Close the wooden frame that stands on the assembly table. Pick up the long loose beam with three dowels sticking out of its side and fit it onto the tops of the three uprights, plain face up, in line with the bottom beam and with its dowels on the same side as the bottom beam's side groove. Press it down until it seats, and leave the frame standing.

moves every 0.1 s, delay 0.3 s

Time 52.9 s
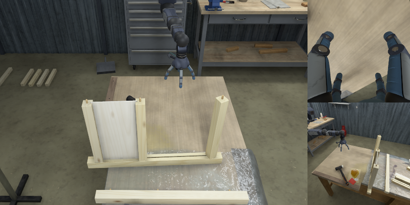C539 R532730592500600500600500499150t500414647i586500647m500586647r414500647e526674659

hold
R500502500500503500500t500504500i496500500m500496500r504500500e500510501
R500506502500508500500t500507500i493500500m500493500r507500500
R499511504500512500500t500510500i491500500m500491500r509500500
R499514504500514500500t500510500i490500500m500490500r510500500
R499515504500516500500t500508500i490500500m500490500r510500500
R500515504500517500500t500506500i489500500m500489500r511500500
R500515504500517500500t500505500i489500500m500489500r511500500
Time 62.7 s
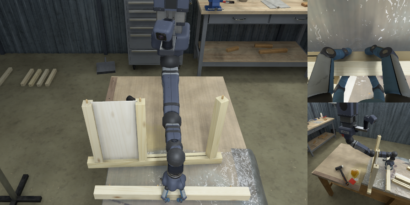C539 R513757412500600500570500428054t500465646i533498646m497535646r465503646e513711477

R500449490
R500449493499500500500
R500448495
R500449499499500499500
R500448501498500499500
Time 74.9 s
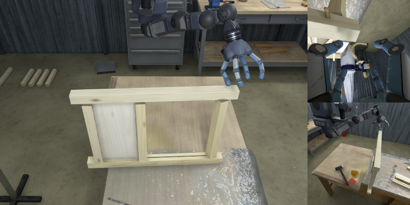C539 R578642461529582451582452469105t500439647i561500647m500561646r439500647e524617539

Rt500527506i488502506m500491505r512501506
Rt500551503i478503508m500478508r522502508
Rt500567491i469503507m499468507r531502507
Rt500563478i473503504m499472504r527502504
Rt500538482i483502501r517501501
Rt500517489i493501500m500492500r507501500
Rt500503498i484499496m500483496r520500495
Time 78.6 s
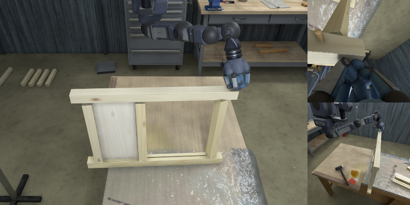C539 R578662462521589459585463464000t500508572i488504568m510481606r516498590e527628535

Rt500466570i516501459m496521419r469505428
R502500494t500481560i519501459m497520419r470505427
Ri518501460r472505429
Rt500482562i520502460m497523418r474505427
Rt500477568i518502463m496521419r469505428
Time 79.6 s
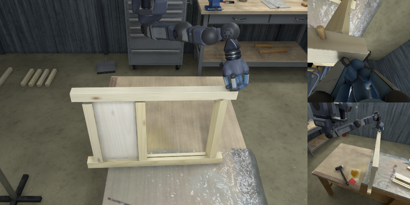C539 R578662462521589459586463464000t500504570i488503566m510481605r516498590e526628535

R503500494500500497500i517501464r474505427
R503498494500500497500t500463575i515502461m497523418r470505428
R502492497499500498500t500465574i519502462m496521418r472505429
R499483498497500498500t500460576i517501464m497520419
R492475495495501498500t500482564i515502461r469505428
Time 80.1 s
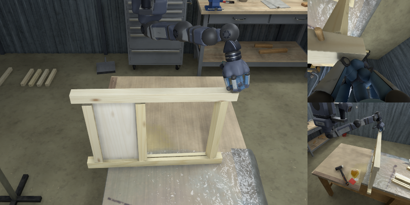C539 R579662460524588459584460464000t500504571i488504566m510481605r516498590e526628535

R483473490495502498500t500485563i516501461m497523418r470505427
R470481482497504500500t500489560i517501463m496521418r472505429
R459492476498505502500t500487562i516501462m497520419r474505428
R454498475499506502500t500490559i519502461r470505428
R452499476499506502500t500487562i517502463m497523418r472505429
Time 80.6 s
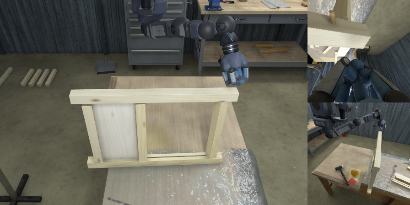C539 R571651455525585453582456464000t500504571i488504566m510481605r516498590e522622535

R451500479499506503500t500490559i520502462m496521418
R451500480499506503500t500488560i518502463m497520419r469505428
R450501482499506502500t500491559i517501463r470505427
R449501484500506502500t500488561i516502464m497523418r472505429
R449500485500506503500t500491559i518502461m496521418r474506428
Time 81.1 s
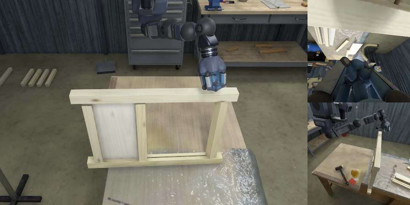C539 R545650443516585449580459456000t500504571i488504566m510481605r516498590e510623530

R449500487500505503500t500488561i517502463m497520419r470506428
R448501490500505502500t500485562i515502461r472505429
R447500491500506502500t500487560i517501463m497522417
R447501493500506503500t500486562i518502462m496520418r469506428
R448501495500506502500t500489560i517502464m497520419r470506427
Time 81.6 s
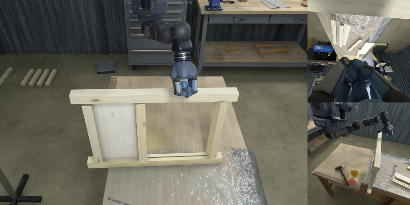C539 R519651436508585448577462449000t500505571i488504566m510481605r516498590e501623528

R447501497500506502500t500487563i517501464r472506429
R447501499500505502500t500491559i518502463m497522418r474506428
R446501501501505502500t500488563i516501462m496520418r470506428
R447500503501506502500t500491560i518502462m497520419r472506429
R448500505501506502500t500489561i517502464
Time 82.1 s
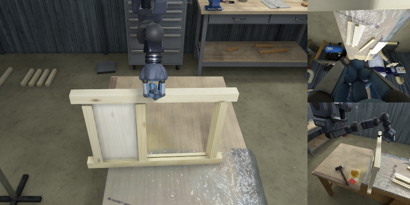C539 R490651434499585448572465440000t500503570i488503565m510481605r516498590e487623527

R447501507500505502500t500492559i518501463m497522418r469506428
R447501509500505502500t500489561i515502464m496520418r470506427
R447502510501506501500t500486564i515502462r472506429
R449502512501505501500t500489561i516502462m497519419r474506428
R449501514501505502500t500486563i518502462m497522417r470506428
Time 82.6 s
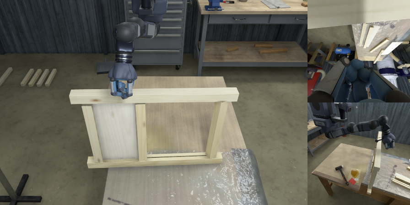C539 R457651438490586450566468432000t500504570i488503565m510481605r516498590e469620530

R449501516501506501500t500489561i517502463m496520418r472506429
R450502518501505501500t500487563i515502461
R451502520501505501500t500489560i516502461m497519419r469506428
R455506519501505501500t500486563i515502463m497522417r470506427
R468514514502504500500t500489560i518502462m496520418r472506429
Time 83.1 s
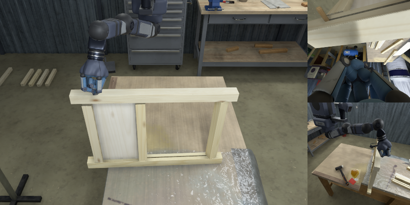C539 R429652446484586452560470426000t500505571i488504566m511481605r516498590e457618536

R482521508504502499500t500486562i517502463m497519419r474506428
R493518503t500489560i515502461r470506428
R498512501502500499500t500487562i516501461m497522417r472506429
R499513500t500491560i519502462m496520418
R499521500t500488562i518502464m497520419r469506428
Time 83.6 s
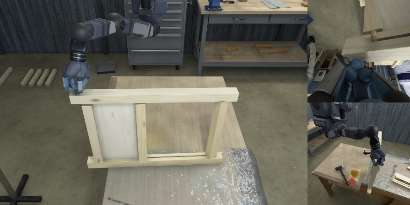C539 R415659453482588457555473421000t500504571i488503566m511481605r516498590e449619539

R499541498t500491560i520503462r470506428
R498559498t500488562i518502464m497523418r472506429
R501502501500500500500t500492560i517503463m496521419r474506428
Rt500489562i518502463m497520419r469506428
R500504496t500486564i517502464r472506429
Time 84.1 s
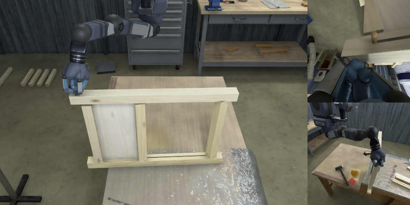C539 R415660453482588456555472421000t500503570i488503565m510480605r516498590e448621539

Rt500489561i515503462m497522418
Rt500487564i515501462m496520418r469506428
Rt500489561i518502462m497519419r470506428
R499502499t500487564i517502464r472506429
Rt500489561i519503462m497522418r474506428
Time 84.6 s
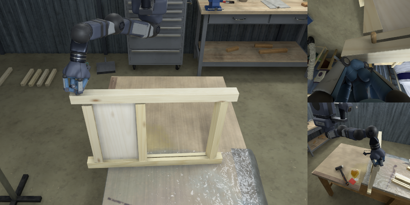C539 R415659453482588456555472421000t500504570i488503565m511481605r516498590e448620539

R500501498t500487563i518502464m496520418r470506428
R498499499501500501500t500490560i517501463m496519419r472506429
R496497500502499502500t500487563i519502462m497519419
R497500500502499502500t500490561i517502464m497522418r469506428
R499507499501500501500t500487563i515502462m496520419r470506428
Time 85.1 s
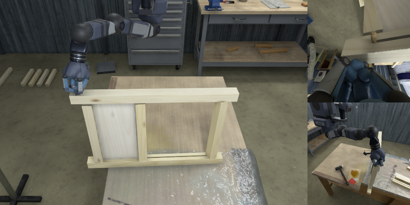C539 R415659453482588456555472421000t500505571i488503566m511481605r516498590e449620539

R499524498t500489560i516501462m496519419r472506429
R499546498t500487561i518502462m497519419r474506428
R499555500t500491560i517502464m497523418r469506428
R501503502500500500500t500489562i520503463m496521419r471506429
Rt500492561i518502464m496520419r472506429
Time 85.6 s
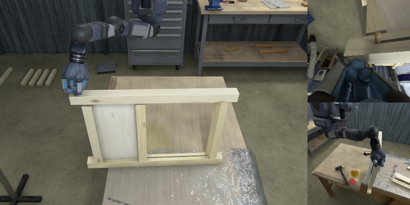C539 R413660452480587456556474422000t500503570i488503565m511480605r516498590e447624538

Rt500489562i517503463m497519419r469506428
Rt500487564i518502463m497522418r470506428
Rt500490560i517502465m496520419r472506429
Rt500488563i515503463r474506428
R500503499t500491560i515502462m497519419r469506428
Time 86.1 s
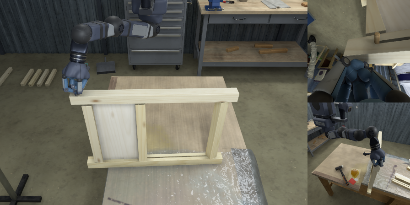C539 R414660453480588456556473422000t500503570i488503565m511480605r516498590e448623538

R500502499t500489561i518502462m497522418r472506429
R500501499t500491560i517502464m496520419
R500498500502500499500t500488562i519503463m496519419r469506428
R499497501503500499500t500491560i518502464m497519419r470506428
R499503501502500500500t500489561i517502463m497522418r472506429
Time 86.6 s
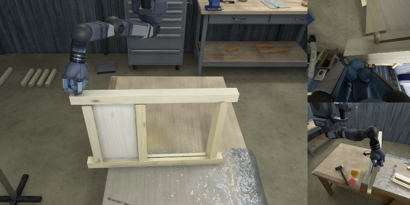C539 R414659453480588456556474422000t500504570i488503565m511481605r516498590e448623538

R499515500t500486564i519502463m496520419r474506428
R499534498t500489561i517502464m496519419r469506428
R498552499t500486563i515503462m497520419r471506429
R499555502t500489561i516502462m497523418r472506429
R502500503501500500500t500486563i518502462m496521419r469506429
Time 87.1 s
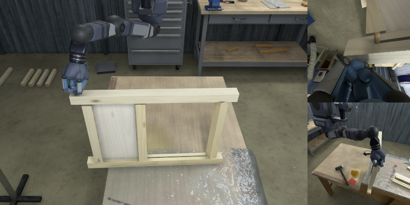C539 R414660452480588456556474421000t500505571i488503565m511480604r516498590e448624538

Rt500489561i517502464m496520419r470506428
Rt500488563i520503463m497519419r472506429
R498502497t500491561i518502464m497522418r474506428
Rt500489562i517502464m496520419r469506428
R498501499t500491560i516502465m496519419r472506430
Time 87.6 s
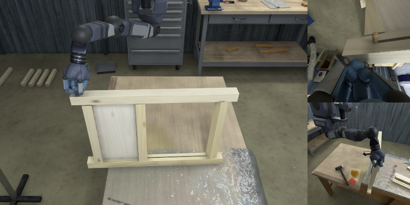C539 R414661453481588457556474421000t500503570i488503565m511481604r516498590e448622538

R497498500501500500500t500488562r472506429
R497500501502500500500t500492560i518503463m497522418r469506428
R498507500t500489562i517502464m496520419r470506428
R499522499t500487564i515503463m496519419r472506430
R498545498t500489562i515502463m497519419r474506428
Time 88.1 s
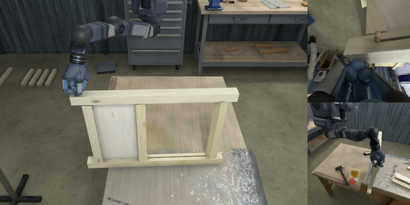C539 R413661453480589458556475421000t500503570i488503565m511481604r516498590e449622538

R498556500t500487564i518503462m497523418r469506428
R501503502500500500500t500489561i517502463m496521419r471506430
Rt500487563i517502465m496520419r472506429
Rt500490560m497519419r469506428
Rt500488563i515503462m497522418r470506428
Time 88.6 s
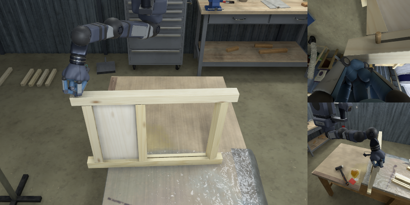C539 R414661454480588457556474421000t500504570i488503565m511480604r516498590e447623538

Rt500490561i516502462m496520419r472506430
Rt500487563i518503462m496519419r474506428
R500504499t500490561i517502464m497519419r469506428
R500501500502500500500t500487562i519503462m497522418r472506430
R500498501504500499500t500489560i518502464m496520419r472506429
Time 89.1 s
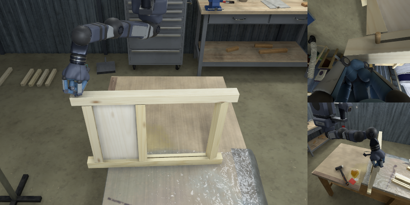C539 R414661453480588456556474421000t500505571i488503566m511480604r516498590e447625538

R500503501t500487561i517502463m496519419r469506429
R500511500t500492560i519503463m497519419r470506428
R498530499t500489562i517502465m497522418r472506430
R498551498t500487564i515503463m495520419r474506428
R498556501t500490561i515502463m496520420r469506429
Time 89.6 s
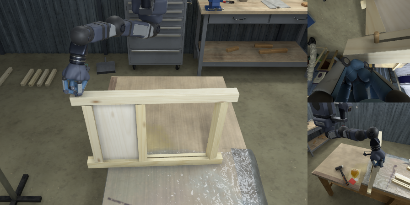C539 R414661453481589459556475421000t500503570i488503565m511480604r516498590e449622538

R501503500499500500500t500488564i518503463r471506430
R499503499499500501500t500491560i517503464m497523418r472506429
Rt500490562i519503463m496520419r469506429
Rt500492560i518503465r470506428
Rt500489562i517503463r472506430
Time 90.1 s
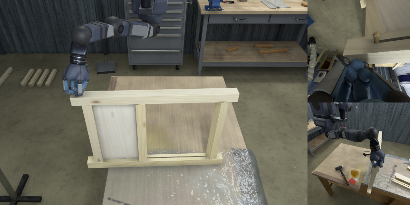C539 R414662454481589458555474421000t500503570i488503565m511480604r516498590e447623538

R499503499500500500500t500487564i518502463m497522418r474506428
R499499500502500499500t500489562i517502465m495520419r469506429
R499499502504500499500t500487564i515503463m496519419r471506430
R499505501t500489561i515502462r472506429
R499517498t500487564i518503462m496522418r469506429
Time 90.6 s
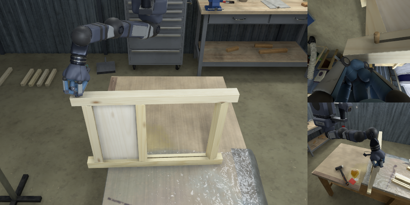C539 R414662453481588457556474421000t500504570i488503565m511480604r516498590e447624538

R498539498t500490561i517502464m495520419r470506428
R498554499t500487563i519503463m496520420r472506430
R501503502500500500500t500490561i518503464r474506429
R499503499t500487562i517502463m497523419r469506429
R499504497499500501500t500490561i519503463m495520419r471506430
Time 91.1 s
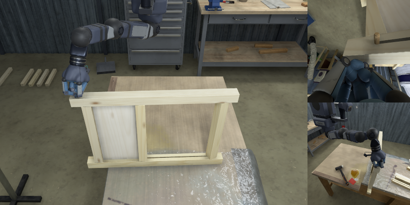C539 R414662453481589458555475421000t500505571i488503565m511480604r516498589e447625537

Rt500489560i517502465m496519420r472506430
Rt500487564i515503463r469506429
Rt500490562i515502463m496522418r470506428
Rt500488564i518503463m495520419r472506430
R499502500501500500500t500491560i517502465m496519420r474506429
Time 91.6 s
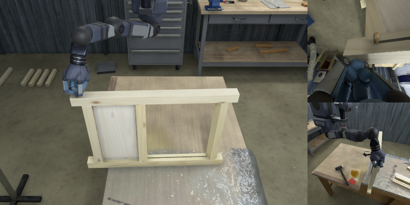C539 R414662453481589458556475421000t500503570i488503564m511480604r516498589e448623538

R498499501502500500500t500490562i519503463r469506429
R498502501502500500500t500492560i514503464m496522418r471506430
R499509500t500489562i518503464m495520419r472506430
R499526498t500487564m496519420r469506429
R499549498t500490561i517502465r470506428
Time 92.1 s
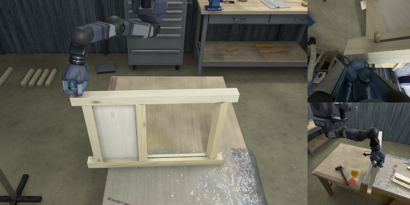C539 R414662454481590460556476420000t500503570i488503564m511480604r516498589e449622538

R499557501t500487564i515503463m496523419r471506430
R501503499499500500500t500490560i515502463m495521419r474506429
Rt500487564i518503463m496520420r469506429
Rt500491560i517502464r471506430
Rt500488563i519503463m496522419r472506430
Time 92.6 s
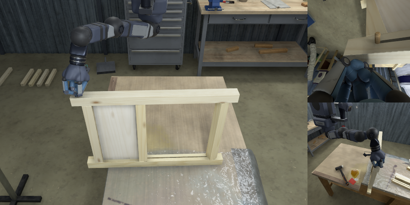C539 R414662453481589459555475421000t500504570i488503565m511480604r516498589e448623538

Rt500490561i518503464m495520419r469506429
Rt500487561i517502464m496519420r470506428
R499503499t500490560i519503463r472506430
R499498500t500488562i517502464m496522419r474506429
R499493502t500492561i515503463m495520419r469506429
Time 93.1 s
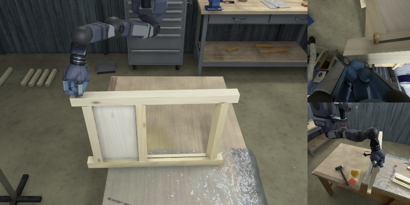C539 R414662453481589458556474421000t500504571i488503565m511480604r516498589e448623538

R500493503502500500500t500490562i515502463m496519420r471506430
R501499505505500499500t500488564i515503463r472506430
R502504504t500492560i516502463m496522419r469506429
R500507502t500489562i517502465m495520419r470506428
R498510500t500492561m496519420r472506430
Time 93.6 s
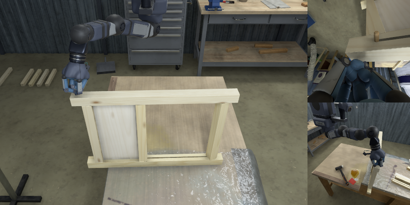C539 R414660454481590460556476420000t500503570i488503564m511480604r516498589e449621538

R499517499t500490562i519503463r474506429
R499537498t500488564i518503465m496522419r469506429
R498556499t500491560i517503463m495520419r471506430
R501503502500500500500t500488563i517502464m496520420r472506430
Rt500491561r469506429
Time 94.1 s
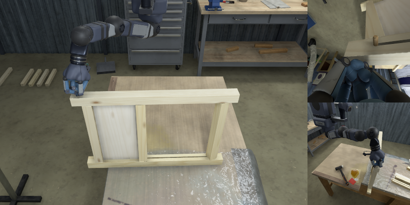C539 R414662454481590460555476420000t500503570i488503564m511480604r516498589e448622538

Rt500489562i516503465m496522419r470506428
Rt500491560i516502465m495520419r472506430
Rt500488562i515503463m496519420r474506429
Rt500491560i515502463r469506429
R500497499499500501500t500488562i514502464m496522419r471506430
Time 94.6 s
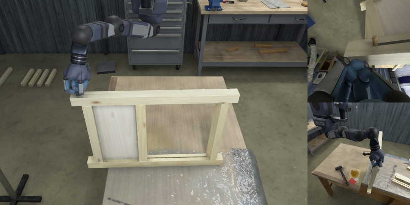C539 R415662455481590460555476420000t500504570i488503565m511480604r516498589e448622538

R501487498498500501500t500486563i516502463m495520419r472506430
R510480493497499501500t500488561i517502464m496519420r469506429
R524480487497498501500t500486564i519503463r470506428
R536487482497496501500t500490561i517503465m496522419r472506430
R543493479498495500500t500488564i518503464m495520419r474506429
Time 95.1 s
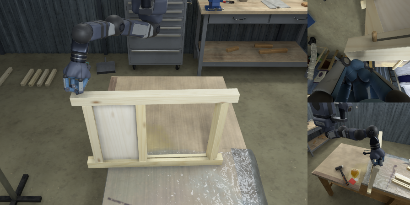C539 R415658454480589458556475421000t500504570i487503565m511480604r516498589e448621538

R547498479499495499500t500491560m496519420r469506429
R549500481499495499500t500490562i517503465r471506430
R549500483498495499500t500492560i515503463m496522419r472506430
R549499484498495499500t500489562i515502463m495520419r469506429
R550500486499495499500t500487564i518503463m496519420r470506428
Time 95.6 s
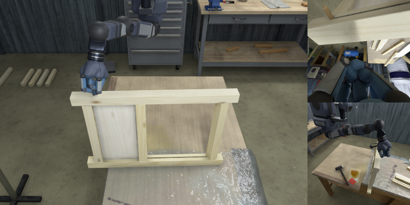C539 R437653444484587453562472427000t500503570i488503564m511480604r516498589e459621533

R551500489499494498500t500490561i517503465r472506430
R551500491499494498500t500488564i519503463m496522419r474506429
R551500492499495498500t500491560i518503465m495520419r469506429
R552500494499495498500t500488563i517503463m496519420r471506430e529513491
R552500496499495498500t500491561i515502463r472506430e527508494
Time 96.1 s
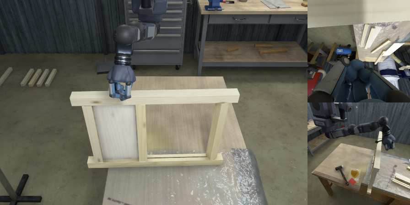C539 R467653435492586450569468435000t500503570i488503564m511480604r516498589e475625527

R552500499499495498500t500488563i518503463m496522419r469506429
R552500500499494498500t500491560i517503464m495520419r470506428
R552501502500494498500t500488561i519503463m496519420r472506430
R551500503500495498500t500491560i517503464r474506429
R551500505500495497500t500488562i517502464m496522419r469506429
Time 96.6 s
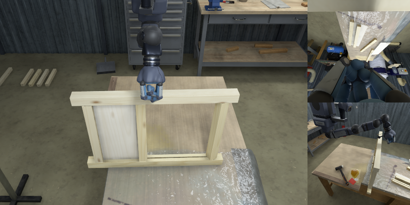C539 R493653433498585448573465441000t500504571i488503565m511480604r516498589e487628525

R551500507500494498500t500491560i518503463m495520419r471506430e527506503
R551500509500494498500t500488562i517502465m496519420r472506430e525503503
R551501511500495498500t500487564i515503463r469506429
R550500512500495497500t500490562i515502463m496522419r470506428
R550501514500495497500t500488564i514502465m495520419r472506430e521492507
